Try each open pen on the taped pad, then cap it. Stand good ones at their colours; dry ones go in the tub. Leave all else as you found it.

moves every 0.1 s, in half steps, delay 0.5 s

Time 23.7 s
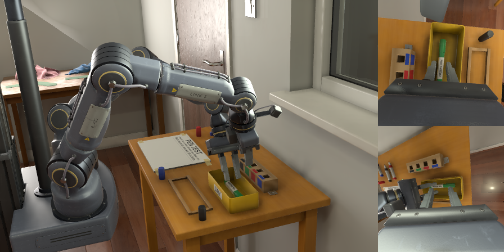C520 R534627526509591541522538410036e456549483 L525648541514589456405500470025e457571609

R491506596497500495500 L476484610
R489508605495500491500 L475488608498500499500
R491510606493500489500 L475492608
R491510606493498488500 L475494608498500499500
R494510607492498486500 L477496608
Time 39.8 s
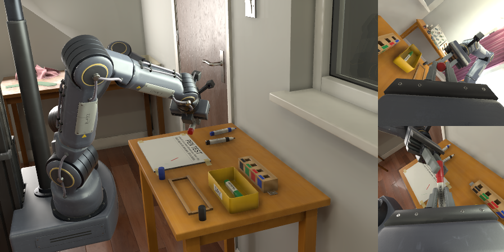C520 R499615576509566574597512477022e443544480 L503610586517501402441420489020e427574668

R493462434498502501504 L506496492504498499500
R494472408494504502500 L522494482512496499500
R498494393488504501500 L537496469523494500500
R504518385482506503500 L545498465531490500500
R505536387478510502500 L546498465535488499500
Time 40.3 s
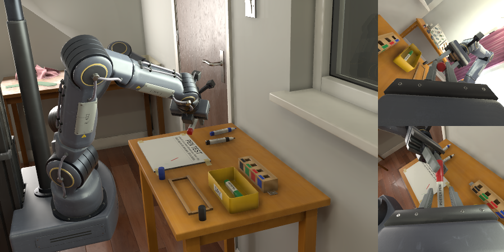C520 R499614575509566574597512478040e442543480 L503610586517501401441420489020e427574668

R505548389474512503500 L546498469536488496500
R504556393472514503500 L546498469536488496500
R505564397470514504500 L546498469537488498500
R506570401469514502500 L546500469537488498500
R506574407471512501500 L546500471537488498500
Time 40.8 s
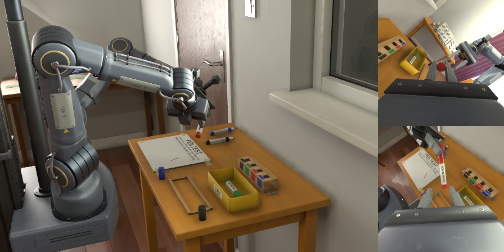C520 R498610551511572569596511473044e424538484 L510609580521515403441423475020e430569662

R505580418478510502500 L546500471537488498500
R504590431482508503500 L546500469536488496500
R502584452488504501500e545524461 L544504472536488496500
R498568478494502500500 L545506473537488498500
R498544492 L545506473537488498500
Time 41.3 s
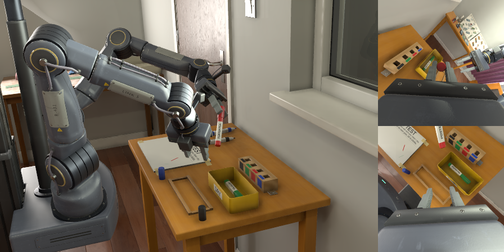C520 R500626524516587547592505460044e423537485 L522609572531545416444437446020e434559646

R498518501 L545508473536488496500
L543512474536488496500
L541516476537488498500
L536526480535490499500
L529538486532490497500
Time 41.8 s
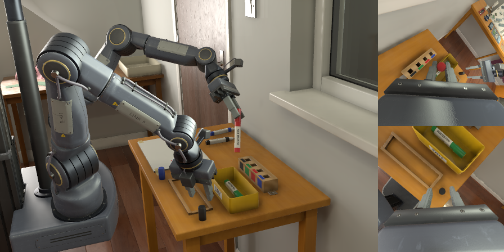C520 R501647508517592534589501454044e432542477 L535610564539569439450461423020e439554625

L520542490526492497500
L507538496
L499528502504498499500
L497512503
hold
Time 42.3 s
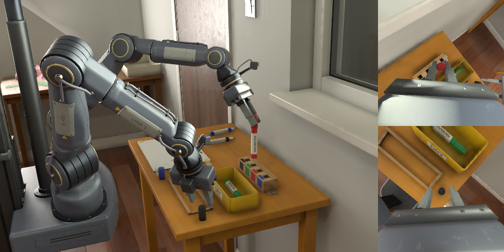C520 R501650508517593534589500454044e434543476 L547615558545584469458489410020e446558602

L498498501
hold
hold
hold
L497498503
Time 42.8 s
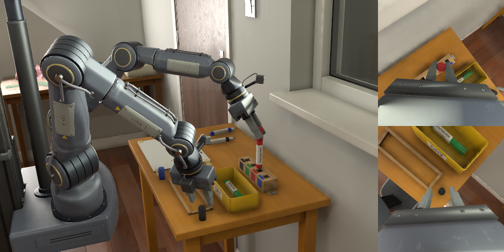C520 R501649508517593534589500454044e434543476 L549623556547586481461501408020e448562594

R499498502
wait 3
L499500502499500498500
L499504502499500496500
L499506504
L499508502
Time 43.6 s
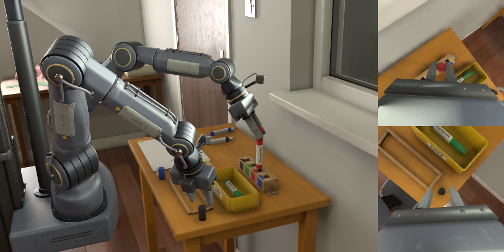C520 R501649508517593534589500454044e434543476 L549623556547586481461501408020e448562594

L499510502
L498512501
L496510501
L496508501
L498508501
L499508502
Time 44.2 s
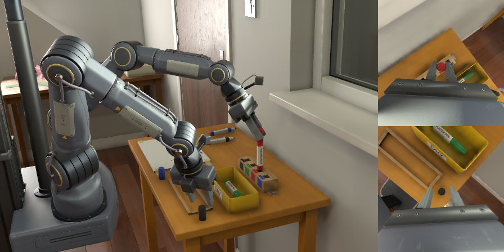C520 R501649508517593534589500454044e434543476 L550625557549585480461501408020e448562595

L498510501
L496508501
L496510501
L499510502
L499510502
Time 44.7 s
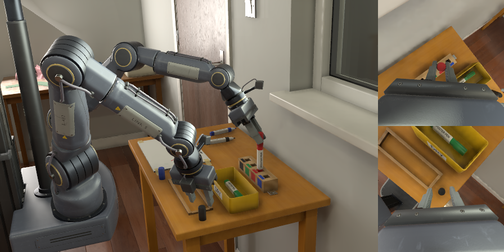C520 R501649508517593534589500454044e434543476 L550628557549585480461501408020e449562595

L498510501
L496510501
L496510501
L499506502
hold
